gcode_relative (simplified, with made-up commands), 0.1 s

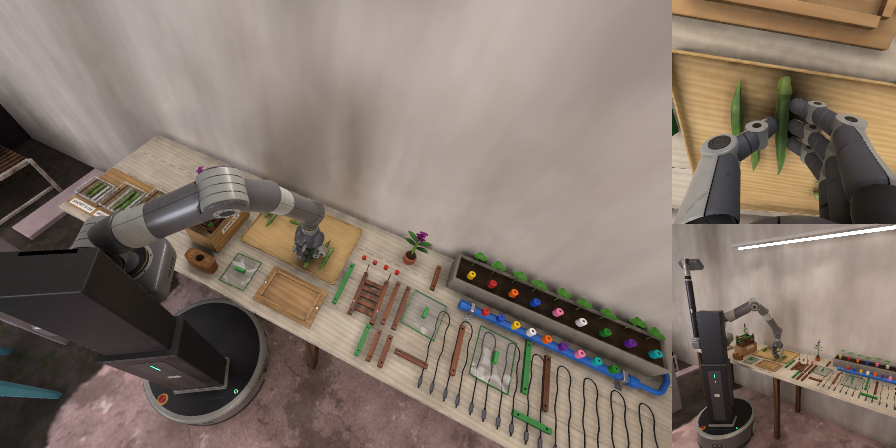R 223 -547 33, 0 0 -100, 45 89 0, 13, tips 0 -20 176, 30 16 178, 0 15 178, -30 15 178. Base. Camera -421 -517 1139, 57 -11 -81, -10 -99 6

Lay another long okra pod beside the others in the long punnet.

G91 G1 X4.6 Y3.4 Z19.5 A0.0 B0.0 C-1.0 S0.0
